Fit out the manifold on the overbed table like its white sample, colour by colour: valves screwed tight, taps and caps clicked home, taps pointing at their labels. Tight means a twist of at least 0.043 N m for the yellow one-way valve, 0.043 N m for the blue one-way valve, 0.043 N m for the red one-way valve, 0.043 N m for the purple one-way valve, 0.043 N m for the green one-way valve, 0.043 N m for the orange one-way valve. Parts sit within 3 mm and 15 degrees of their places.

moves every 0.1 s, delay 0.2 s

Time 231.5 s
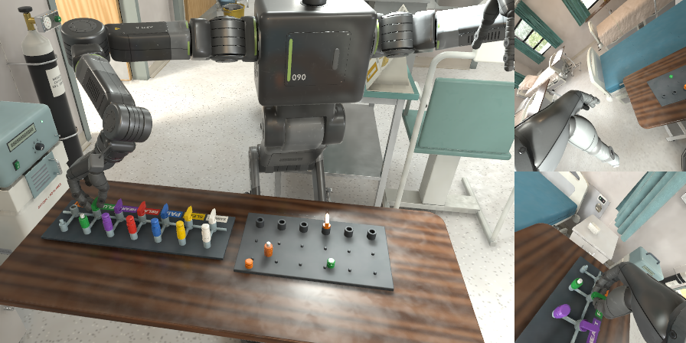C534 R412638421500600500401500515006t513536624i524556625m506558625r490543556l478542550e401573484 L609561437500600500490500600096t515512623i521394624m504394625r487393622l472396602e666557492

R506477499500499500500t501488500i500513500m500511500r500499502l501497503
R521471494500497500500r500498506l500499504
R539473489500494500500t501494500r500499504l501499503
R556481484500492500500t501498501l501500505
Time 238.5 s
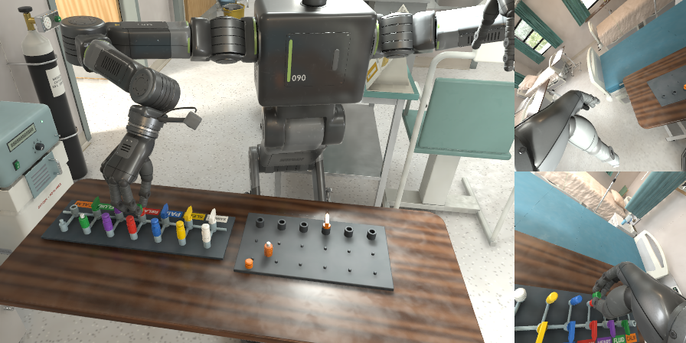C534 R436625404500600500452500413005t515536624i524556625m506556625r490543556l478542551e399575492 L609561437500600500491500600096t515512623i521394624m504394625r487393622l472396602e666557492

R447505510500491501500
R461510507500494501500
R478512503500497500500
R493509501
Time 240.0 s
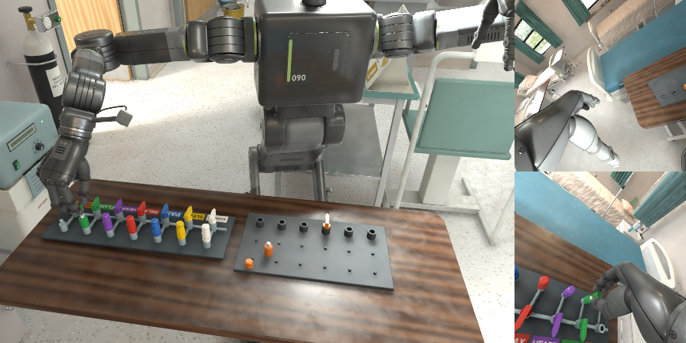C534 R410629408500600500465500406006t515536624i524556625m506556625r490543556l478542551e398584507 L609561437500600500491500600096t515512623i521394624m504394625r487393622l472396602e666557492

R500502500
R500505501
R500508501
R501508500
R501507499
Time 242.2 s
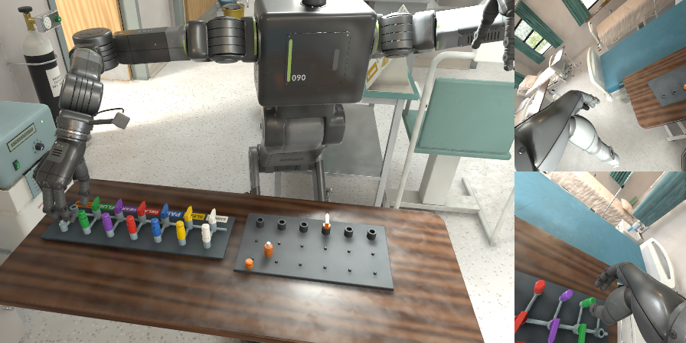C534 R409629404500600500464500407032t515524624i524570625m506570625r490541561l478539556e398582504 L609561438500600500491500600096t515512623i521394624m504394625r487393622l472396602e666557492

R498513499r500499503l501500502
R498515500
R498517501l500500502
R497519501r500501501
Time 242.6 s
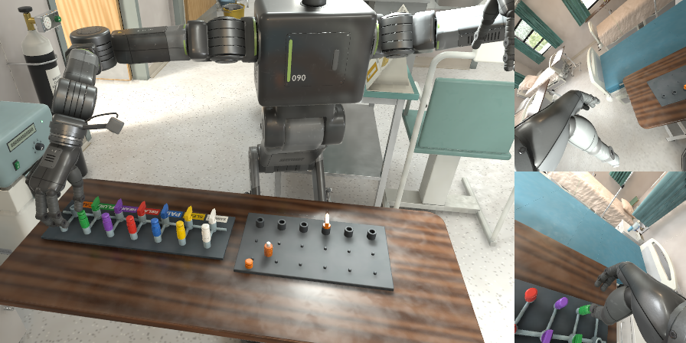C534 R407630402501600499464500407033t515523624i524570625m506570625r490539564l478539558e398581502 L609561437500600500491500600096t515512623i521394624m504394625r487393622l472396602e666557492

R496521501t501501501r500501501l500500501
hold
R495520501501500501500
hold
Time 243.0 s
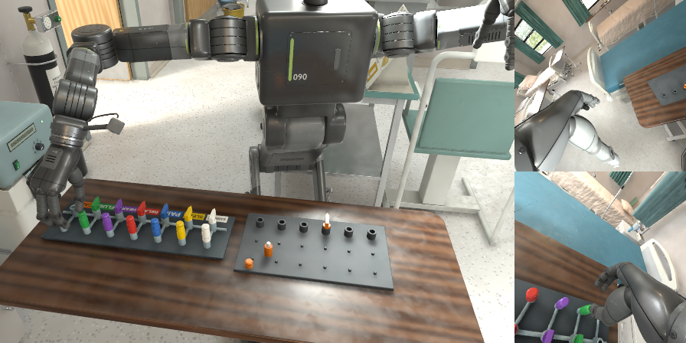C534 R408631402501600499465500406032t514523623i524570625m506570625r490540565l478539560e398581502 L610562438500600500491500600096t515512623i521394624m504394625r487393622l472396602e666557491

hold
Rt502502501
hold
Rt502502502
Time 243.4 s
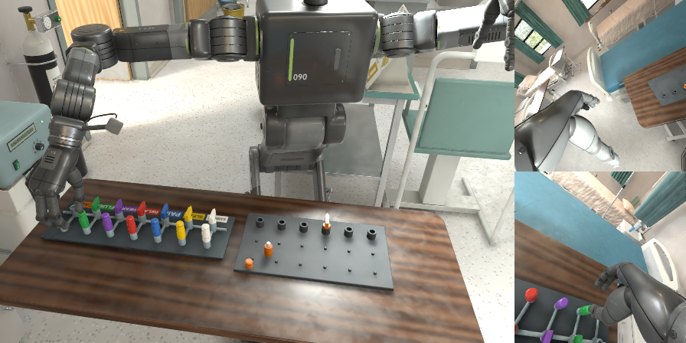C534 R408631402501600500465501406033t514522624i524570625m506570625r490540566l479539560e398581501 L610562438500600500491500600096t515512623i521394624m504394625r487393622l472396602e665557491

R496520503
Rt502503501
R496521504t502503501
hold
R497518503
R498513501t502502500
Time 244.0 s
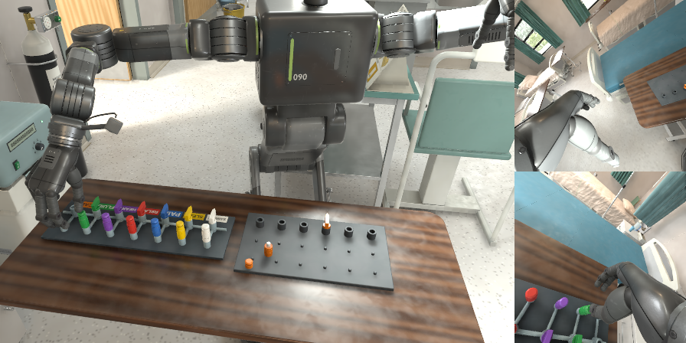C534 R408630402502600500465501406032t515523625i524570625m506570625r490540566l479539560e398581501 L610562438500600500491500600096t515512623i521394624m504394625r487393622l472396602e665557491

R499506500t502501500
R501499500
R504493500
R509488499498500501500
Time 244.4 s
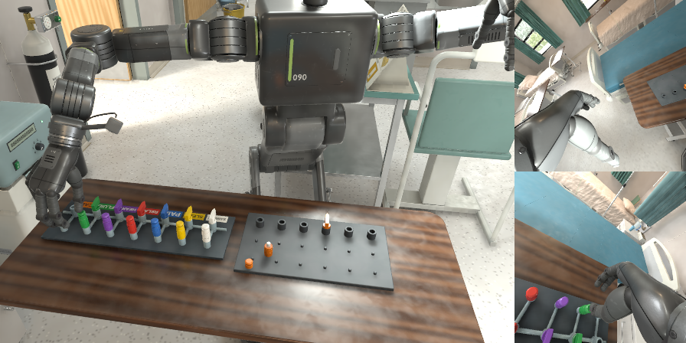C534 R408630402501600501465502406032t515524625i524570625m506570625r490540566l479539560e398581501 L610561438500600500491500600096t515512623i521394624m504394625r487393622l472396602e666557491

R522487498t499499499
R539492497
R555497495
R562500494500501500500t499499500
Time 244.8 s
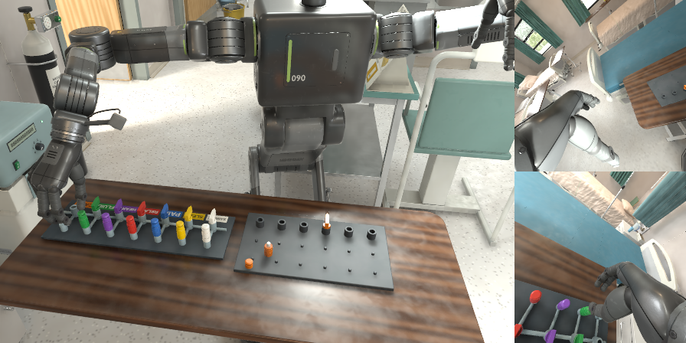C534 R413627402500600500465500406031t516524625i524570625m506570625r490540566l479539560e398580500 L609561438500600500490500600096t515512623i521394624m504394625r487393622l472396602e666557492

R565500493e507479463 Le500501500
R565500494500501500500e511474458
R564498494
R565500495
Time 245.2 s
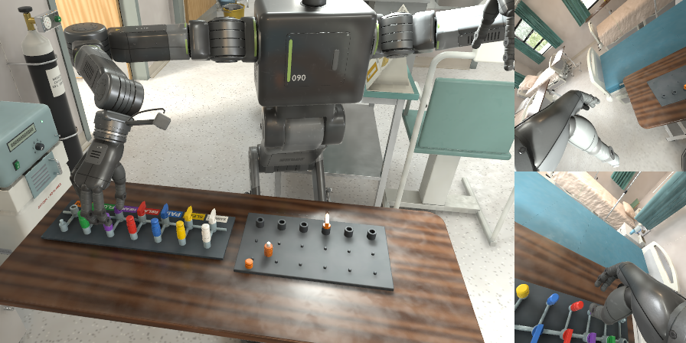C534 R436627400500600500464500407032t515523624i524570625m506570625r490540566l479539560e401572486 L609561437500600500491500600096t515512623i521394624m504394625r487393622l472396602e666557491

R564500494
R564500494500501500500e532477447
R564499494e538478447
R564499494500501499500e542479450
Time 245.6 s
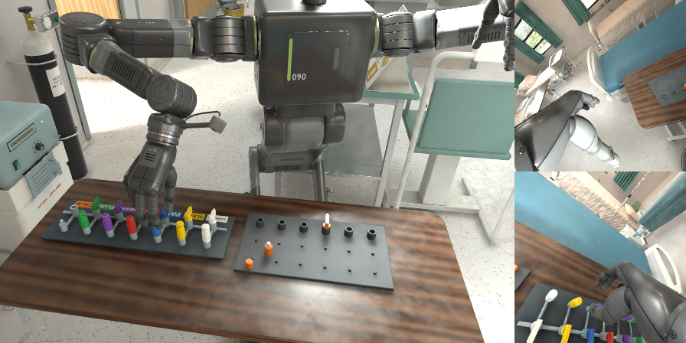C534 R460627397500600499463499407032t515523624i524570625m506570625r490540566l479539560e410564467 L610561437500600500490500600096t515512623i521394624m504394625r487393622l472396602e666557491

R565499494500501499500e546484452
R564500495
R560504496
R555510496
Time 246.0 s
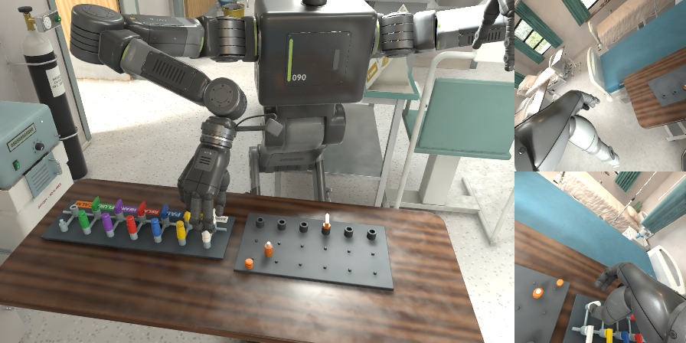C534 R482627395500600500462500408032t515523624i524570625m506570625r490540566l479539560e423558452 L610561437500600500491500600096t515512623i521394624m504394625r487393622l472396602e666557491

R541517497
R524519498
R508516500
R500508501
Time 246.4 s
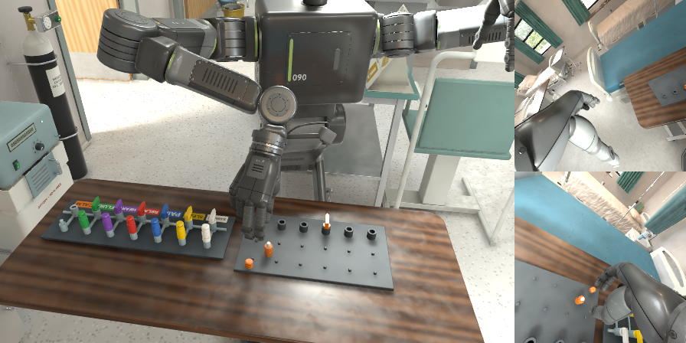C534 R505631393500600500462500408032t515523624i524570625m506570625r490540566l479539560e443559437 L610562437500600500491500600096t515512623i521394624m504394625r487393622l472396602e666557491

R498502501
hold
hold
hold
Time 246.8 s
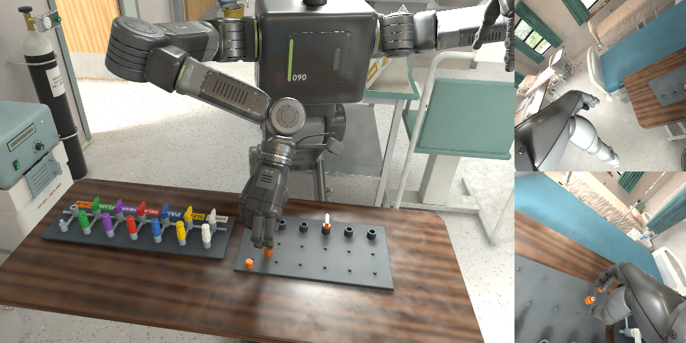C534 R506635393500600500462500408032t515523624i524570625m506570625r490540566l479539560e443560436 L610562437500600500491500600096t515512623i521394624m504394625r487393622l472396602e666557491

hold
R498499501
R497499502500501500500
hold
hold
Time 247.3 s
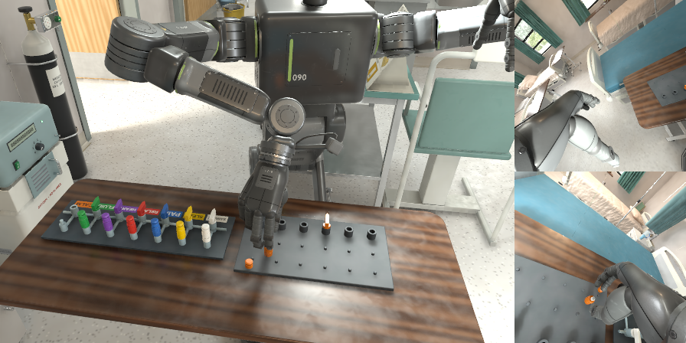C534 R506635393500600500462500408032t515523624i524570625m506570625r490540566l479539560e443560437 L610562437500600500491500600096t515512623i521394624m504394625r487393622l472396602e666557491

hold
R500505500t500503500i500497500m500498500
R500512501t500505500i500495500m500495500
R499517501t500505500i500495500
R499517501t500505500i500495500m500495500
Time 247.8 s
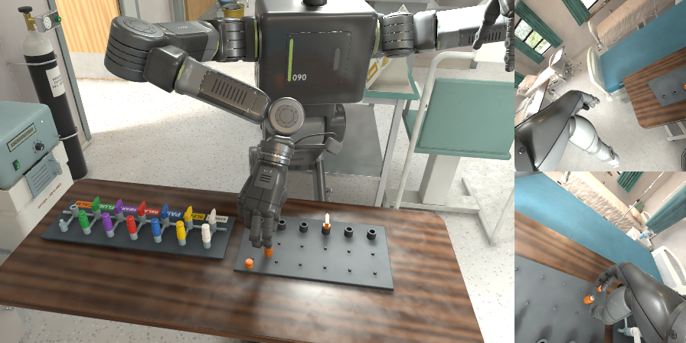C534 R505636393500600500461500408029t515525624i524569625m506569625r490540566l479539560e443561436 L610562437500600500491500600096t515512623i521394624m504394625r487393622l472396602e666557491

R499513501t500504500i500495500m500495500
R499508501t500504500i500495500m500495500
R499503500t500504500i500495500m500495500
Rt500504500i500495500m500495500
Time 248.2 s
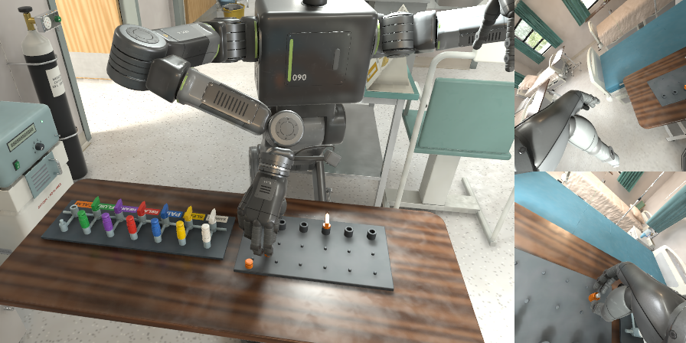C534 R505642393500600500461500408018t515530624i524563625m506563625r490540566l479539560e444564435 L610562437500600500491500600096t515512623i521394624m504394625r487393622l472396602e666557491

Rt500504500i500495500m500495500
R500499501t500499500m500499500
Rt500507498i499497499m500498499
R500498501t501514495i498495497m500495497r500500497l500500497
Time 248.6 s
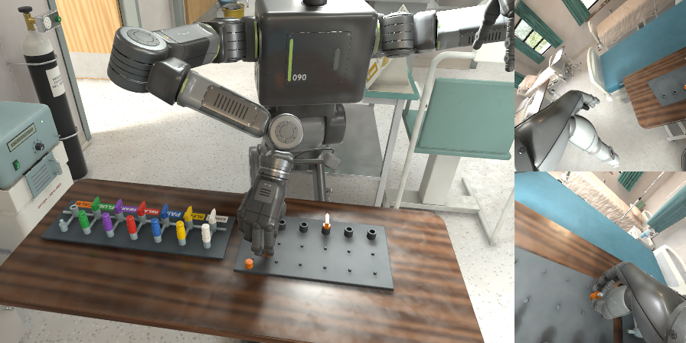C534 R505643393500600500461500408010t515533625i524558626m506558626r490540566l479539560e444564435 L610562437500600500491500600096t515512623i521394624m504394625r487393622l472396602e666557491

R499489501t502519493i498493497m500493496l501500497
R498476501t502517494r500500497
R490460502i498491497m499492496r500500497l501501498e488476512
R479453504l501500498
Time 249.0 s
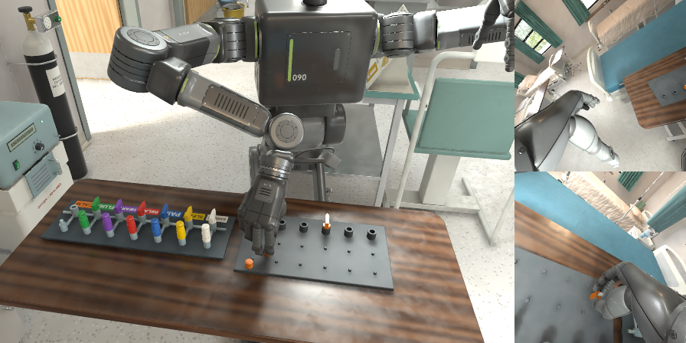C534 R505640393500600500461500408007t515535624i524558625m506558625r490540563l479539557e443562436 L610562437500600500491500600096t515512623i521394624m504394625r487393622l472396602e666557491

R460461507500499500500r500500497l500500498
R444479509r500500497l500500498
R433492511
R430497511r499501498l500501498
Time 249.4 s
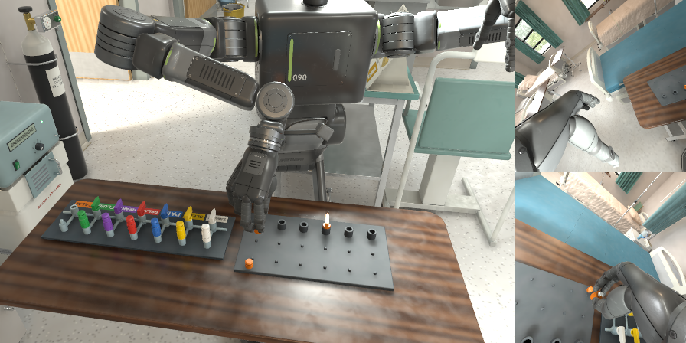C534 R496625395500600500462500408007t515535624i524557625m506558625r491540560l479540554e430556446 L610562437500600500491500600096t515512623i521394624m504394625r487393622l472396602e666557491

R431499511
R432500511500499500500
R432500511m500492497r500501499l500501499
R433500511
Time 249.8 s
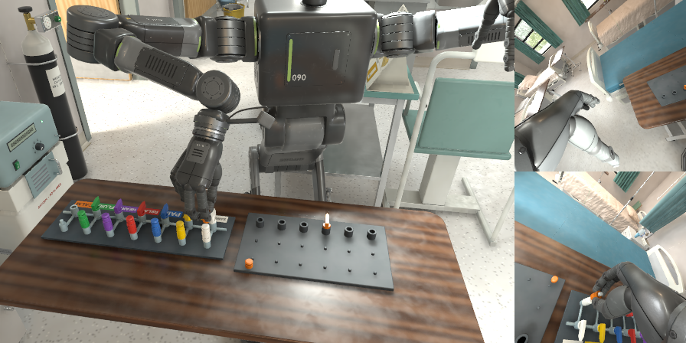C534 R469624399500600500462500407007t515535624i524557625m506557625r490541558l478541552e410563467 L610561437500600500491500600096t515512623i521394624m504394625r487393622l472396602e666557491

R432499510500500501500
R432499510t501515495r500501499l500500499
R431499510
R432499511500499500500
